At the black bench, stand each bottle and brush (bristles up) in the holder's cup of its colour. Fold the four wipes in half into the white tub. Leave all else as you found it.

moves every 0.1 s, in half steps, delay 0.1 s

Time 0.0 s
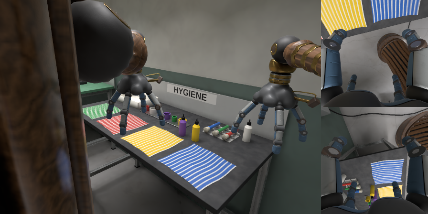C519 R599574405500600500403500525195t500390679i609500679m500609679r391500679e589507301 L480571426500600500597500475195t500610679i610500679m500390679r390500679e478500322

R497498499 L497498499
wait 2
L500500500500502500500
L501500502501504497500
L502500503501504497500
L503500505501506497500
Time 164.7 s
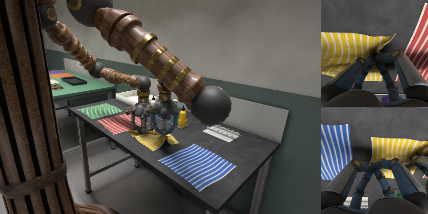C519 R510611476500600501502499600000t500490675i512499671m499503671r486500673e537539375 L482625506500600500400500502023t500518675i501498676m500475675r479500675e400548571

hold
R499496498 L497496502i493502497m500503500r502500500
R497492499 L497492502t500499500
R497490499 L497486499i492501498
R497488499 L497480499t500499500i492501498m500503499r503501499
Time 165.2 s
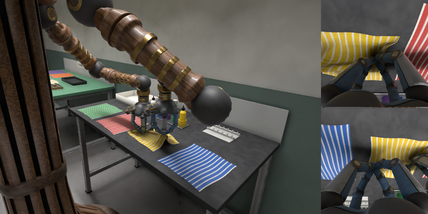C519 R510610476500600501502499600000t500490675i512499671m499503671r486500673e537539375 L482624506500600500400500502022t500518676i500499677m500476676r478499676e400548571

R497484499 L498474501t500498500i491501497
R497480502 L498472501m501503499r504501499
R498480501 L499470498t500503503i504500502m501496503r496500503
R497482499 L499468498t500500503m501498504r499500503
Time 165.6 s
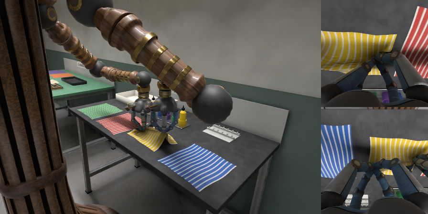C519 R510607476500600501502499600000t500490675i512499671m499503671r486500673e538539376 L482618506500600500400500502021t500517677i499500679m499477676r478500676e401547572

R497482499 L499468498t500498502m501500503r501500502
R497480499 L499470498t500495500m500504500r504500500
R496484500 L497476499t500494500m500506500r505500500e510486506
L497488499t500494499m500506500r505500500
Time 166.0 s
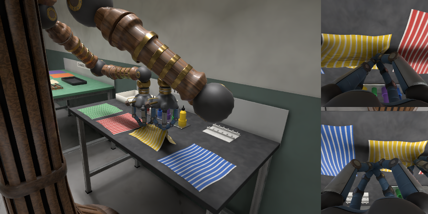C519 R510603476500600501502499600000t500490675i512499671m499503671r486500673e538538376 L482612506500600500400500502020t500516680i501499680m500476679r479500679e402545573

R498498501 Lt500493499m500506500r505500500
R497498499 Lt500492499m500507499r506501500
Lt500492498m500506498r506501499
Lt500490498m500504498r507501499
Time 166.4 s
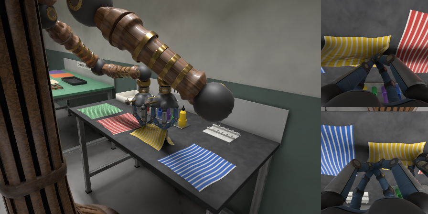C519 R510602476500600501502499600000t500490675i512499671m499503671r486500673e539537376 L482611506500600500400500502015t500513682i503498681m500478681r483499680e403544573

Lt500489498r508501499
Lt500490497i495502498m500509496r507501497
Lt500488492i489503494m500516493r512501493
Lt500486491i485503492m500520491r515501491
